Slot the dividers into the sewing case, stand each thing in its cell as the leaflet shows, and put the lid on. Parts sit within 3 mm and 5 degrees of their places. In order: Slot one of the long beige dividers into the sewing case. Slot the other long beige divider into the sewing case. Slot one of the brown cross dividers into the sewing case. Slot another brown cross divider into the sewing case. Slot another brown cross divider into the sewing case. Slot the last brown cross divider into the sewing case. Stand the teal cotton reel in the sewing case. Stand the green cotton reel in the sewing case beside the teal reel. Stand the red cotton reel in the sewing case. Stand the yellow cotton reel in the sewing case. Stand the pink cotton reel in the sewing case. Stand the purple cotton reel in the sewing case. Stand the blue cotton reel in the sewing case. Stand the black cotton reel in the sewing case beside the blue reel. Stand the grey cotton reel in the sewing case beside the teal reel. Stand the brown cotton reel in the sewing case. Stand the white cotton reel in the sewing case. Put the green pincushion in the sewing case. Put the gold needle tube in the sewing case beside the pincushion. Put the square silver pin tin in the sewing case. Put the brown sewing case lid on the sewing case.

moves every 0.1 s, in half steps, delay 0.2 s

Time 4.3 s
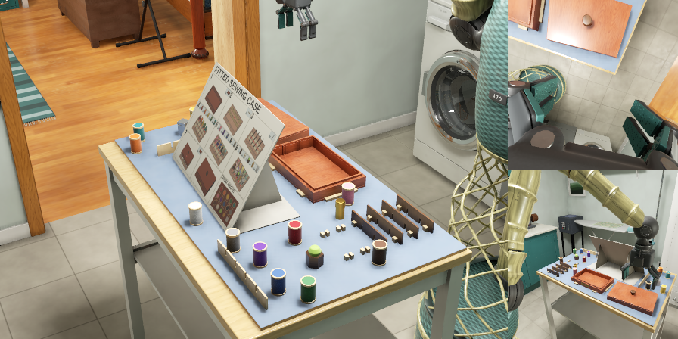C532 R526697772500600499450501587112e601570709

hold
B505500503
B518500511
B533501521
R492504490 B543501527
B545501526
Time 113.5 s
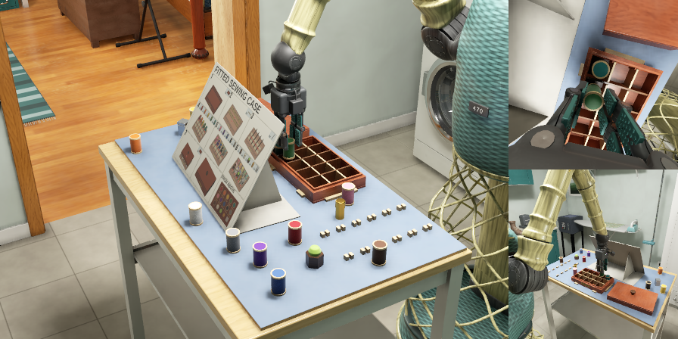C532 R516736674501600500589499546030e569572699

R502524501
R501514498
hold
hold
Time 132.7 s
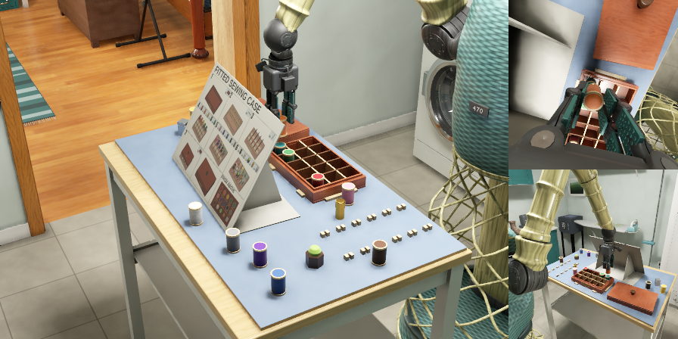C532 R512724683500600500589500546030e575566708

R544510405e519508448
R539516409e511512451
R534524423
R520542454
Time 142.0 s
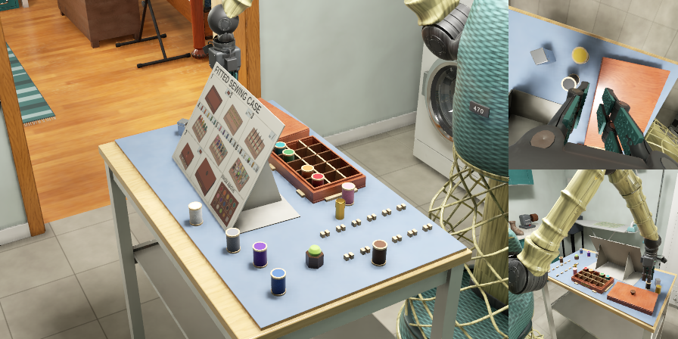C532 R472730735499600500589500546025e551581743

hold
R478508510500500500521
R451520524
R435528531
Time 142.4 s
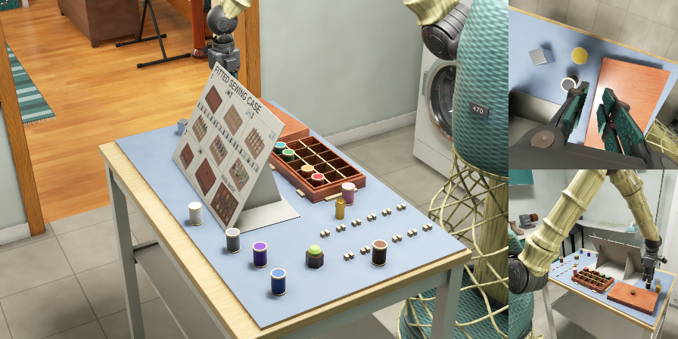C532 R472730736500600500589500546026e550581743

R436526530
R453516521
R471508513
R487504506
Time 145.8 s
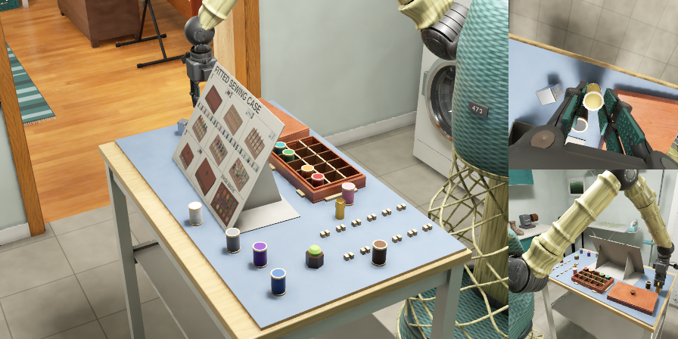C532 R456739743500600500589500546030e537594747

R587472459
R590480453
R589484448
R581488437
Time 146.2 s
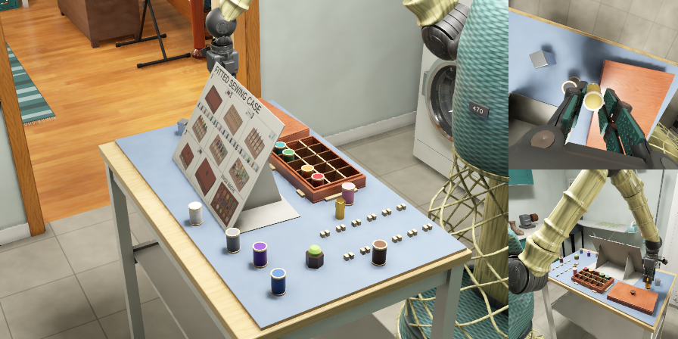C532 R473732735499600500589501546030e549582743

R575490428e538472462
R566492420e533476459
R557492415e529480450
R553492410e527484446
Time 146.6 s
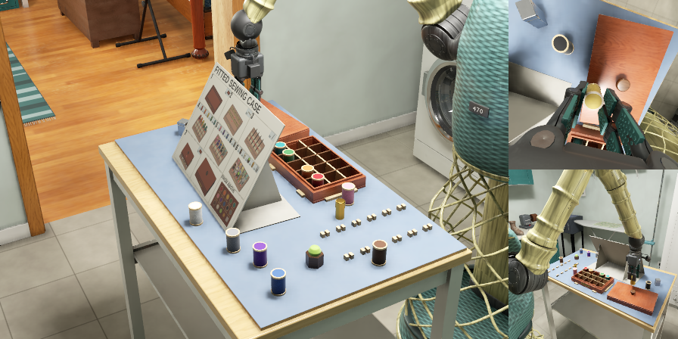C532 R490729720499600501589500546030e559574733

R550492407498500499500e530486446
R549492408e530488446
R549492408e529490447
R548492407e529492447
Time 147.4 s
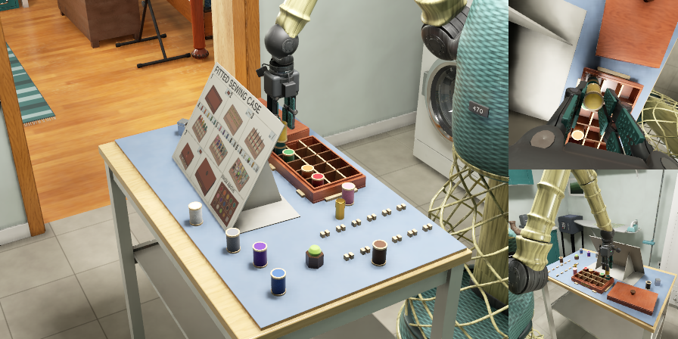C532 R513726681500600501589500546030e573568707

R536520424e508510451
R521540452e483520462
R508556482e460528474
R499556497e456528484
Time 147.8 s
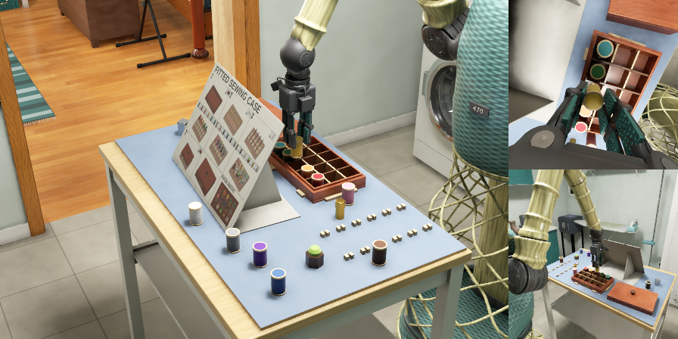C532 R522729664500600500589500546030e578569694

R498546499e464524486
R501532498
R501522498
R500512500
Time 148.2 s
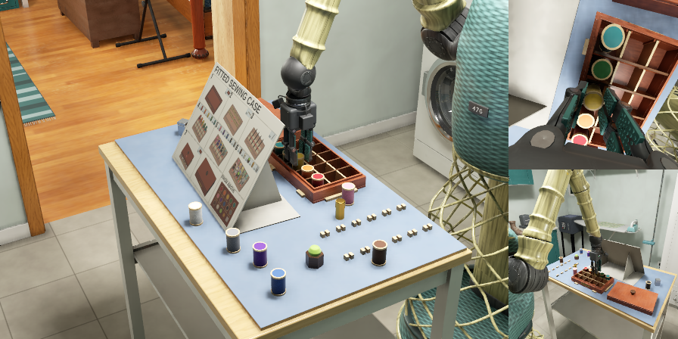C532 R522741663501600499589500546030e570575689

hold
hold
hold
hold
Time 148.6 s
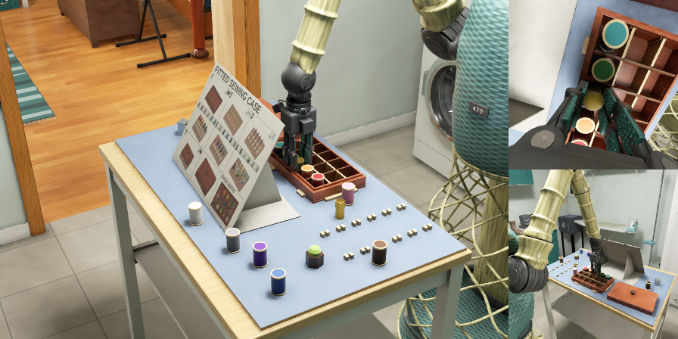C532 R522743663501600499589500546030e567577688

hold
hold
R501500503
hold
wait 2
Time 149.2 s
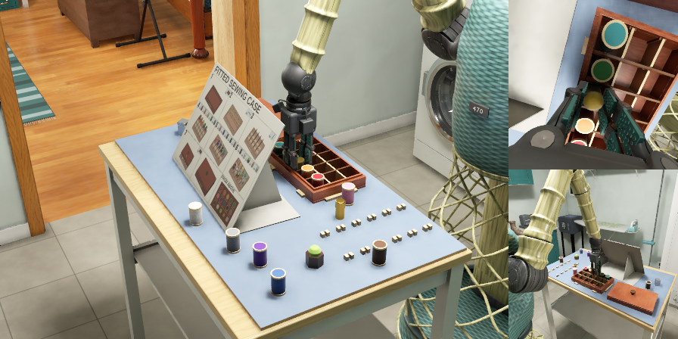C532 R522743663501600499589500546030e567577688

R500500500500500500510
R500500500500500500505
hold
hold
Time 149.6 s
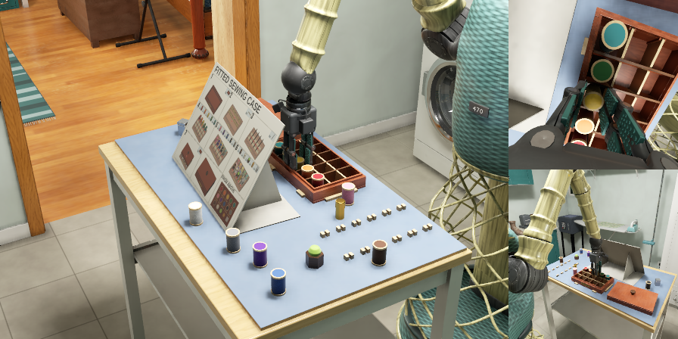C532 R522743663501600499589500546040e567577688

hold
hold
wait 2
R501478498
R506458494
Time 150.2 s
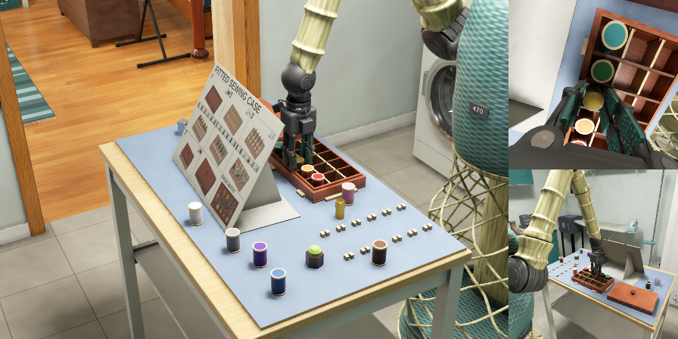C532 R522743663501600499589500546035e567577688

R524458475
R547472451
R560486433502500501500
R570496425e553496453
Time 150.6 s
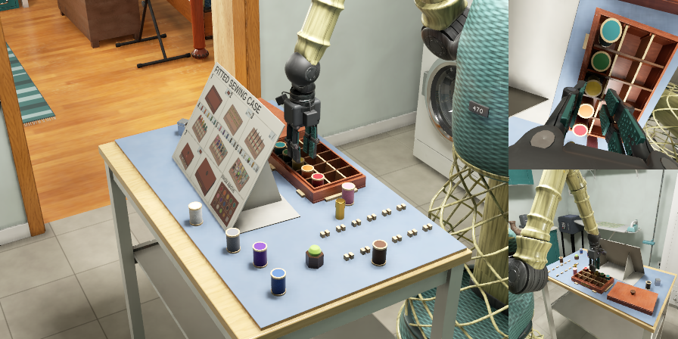C532 R525736660500600499589500546035e573573689

R572500424
R570500428
R562504434
R552508443
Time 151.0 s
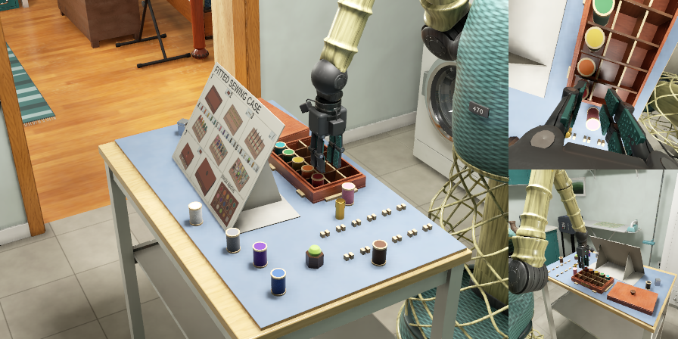C532 R540735644500600500589500546035e586572678

R536510459
R521512475
R511508490
hold
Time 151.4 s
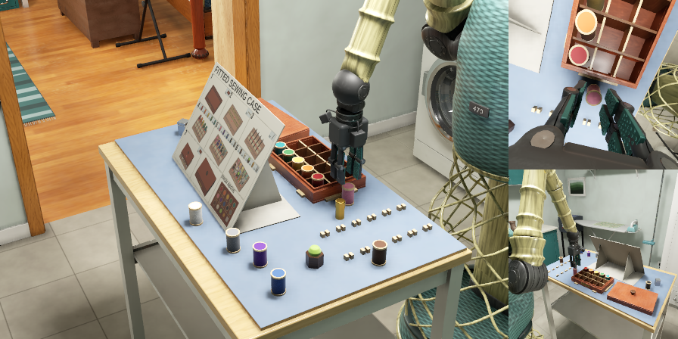C532 R550736633500600501589500546035e595573669

R500500500
hold
hold
R503518499500500500511
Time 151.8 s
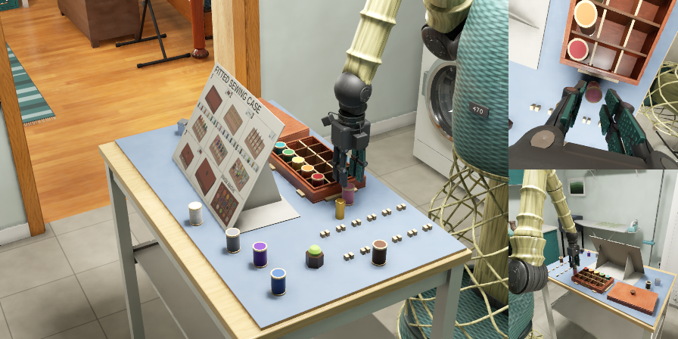C532 R551737632500600500589500546035e595574668

R504534500
R503536499
R500526500
R500512500
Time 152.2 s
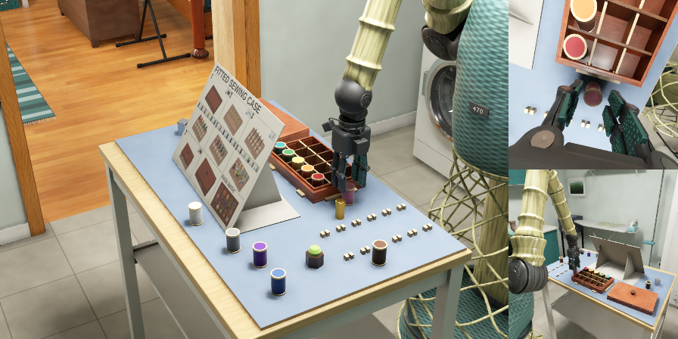C532 R551742632500600500589500546046e592576666

hold
hold
R500500500500500500481
hold
hold
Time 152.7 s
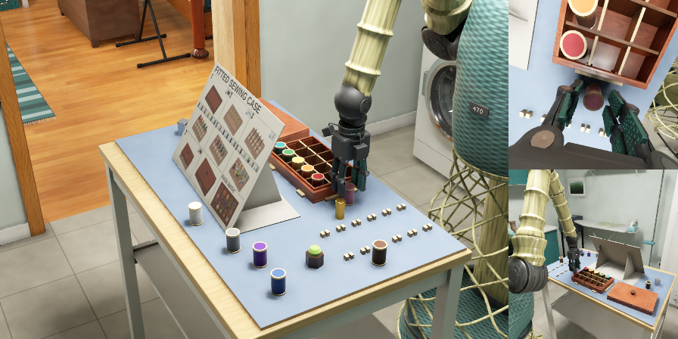C532 R551744632500600500589500546046e590578664

hold
hold
R502500501500500500496
hold
hold
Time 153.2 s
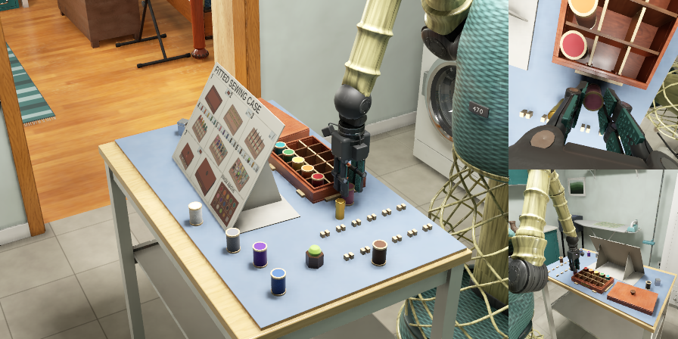C532 R551744632500600500589500546030e590578664

hold
R500478500
R500456500
R498436508e534464541
R491432520e530462552
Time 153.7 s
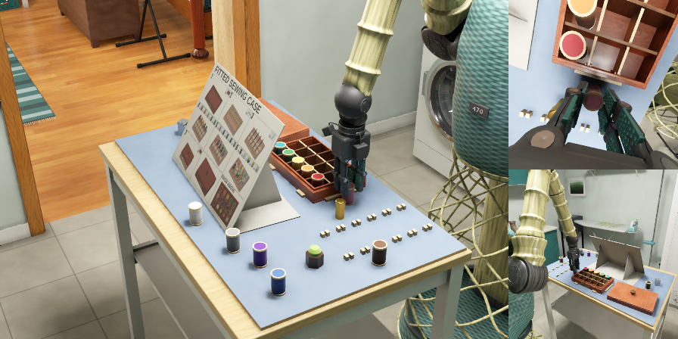C532 R551743632500600500589500546030e591577665

R477448542e509468556
R468472562
R467498564
R474520552
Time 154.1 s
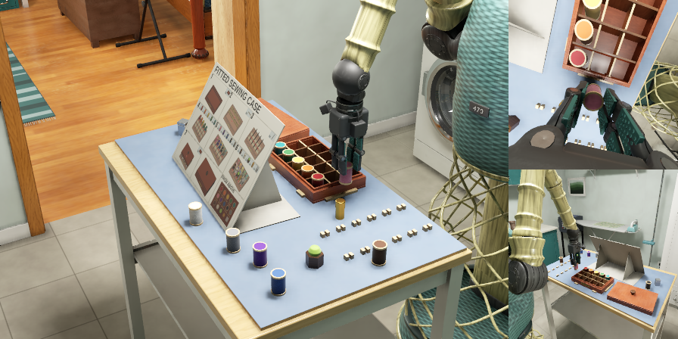C532 R549730637500600500589500546030e597569676

R486538527
R496550507
R500548500
R500538500
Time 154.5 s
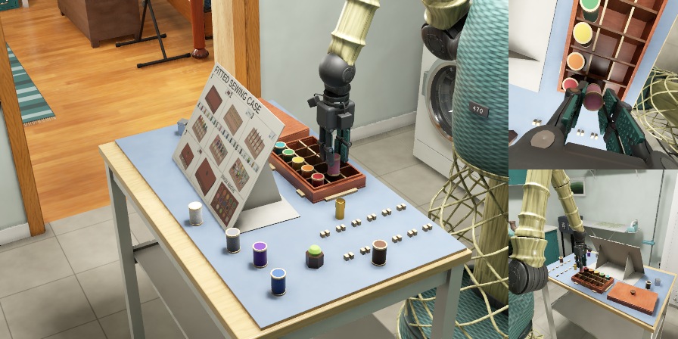C532 R543733648501600500589500546030e589569680

R502526501
R503518499
R503510499
hold
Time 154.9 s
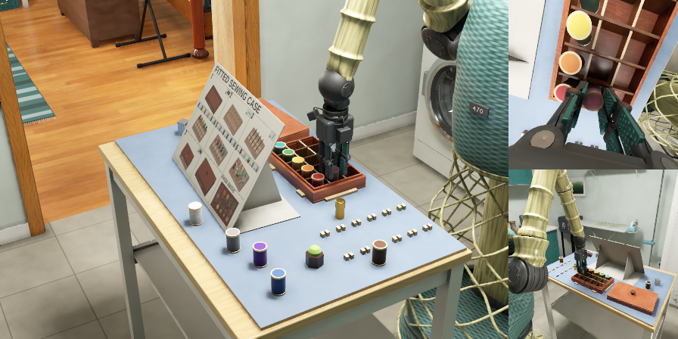C532 R543742648500600500589500546030e583574675

R500500500
hold
hold
R500500500500500500510
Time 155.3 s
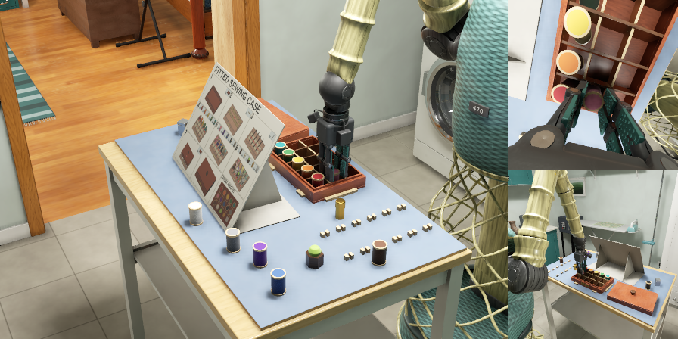C532 R544743648500600500589500546030e582575675

R500500500500500500505
hold
hold
hold
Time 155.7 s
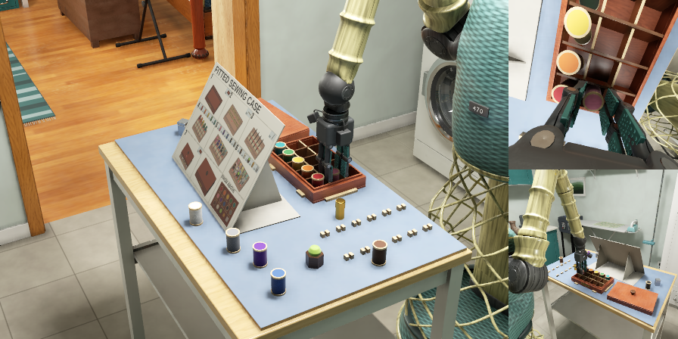C532 R543743648500600500589500546035e582575675

hold
R500478500
R499458495
R495454474500498500500
R488464446500496500500e520494498
R478480420500494500500e509508477
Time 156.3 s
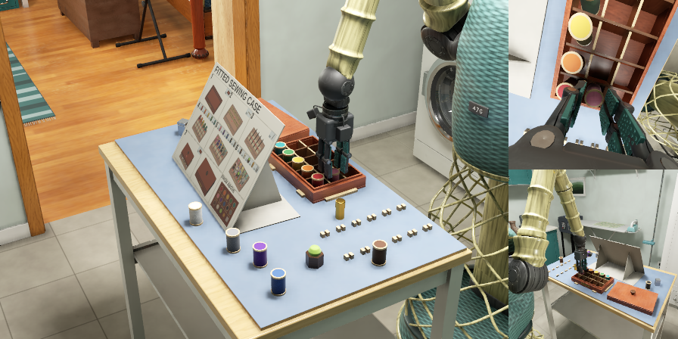C532 R543739647500600500589500546035e586572677

R477492405500494500500
R480496400500494500500
R480496400500494500500
R477500401499494502500
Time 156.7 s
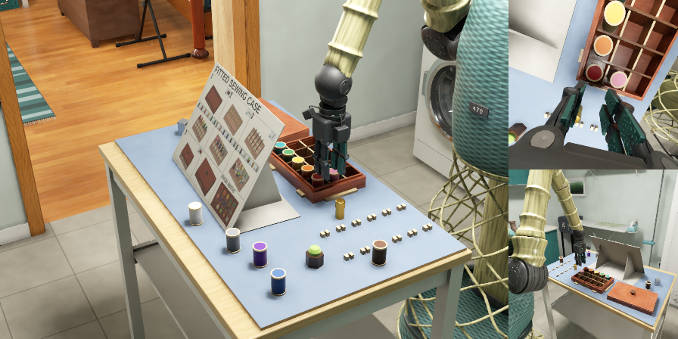C532 R539733632500600500587500549035e589574672

R474502403497494501500
R464500407498494499500e475536464
R454500413500494500500e450536478
R440502421499494502500e443540483
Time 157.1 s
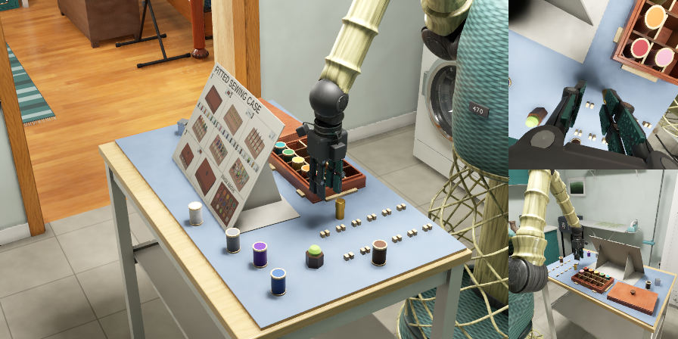C532 R534733610500600500585500553035e589581660

R429504428497494501500
R425504435
R420502439499496502500
R419500441499494502500
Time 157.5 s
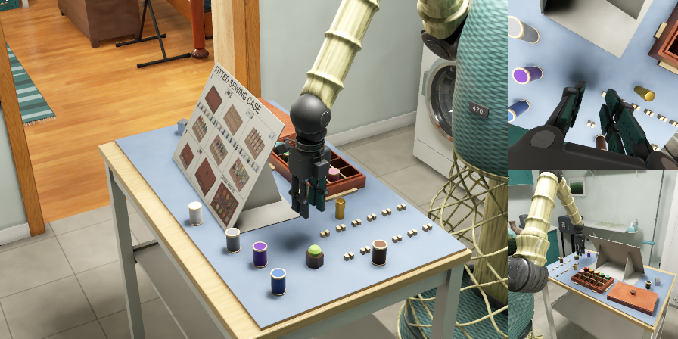C532 R522733592501600500582499557035e578590654

R421500442499496502500
R429502447499496502500e457554479
R441506454e461550484
R460514469499498502500
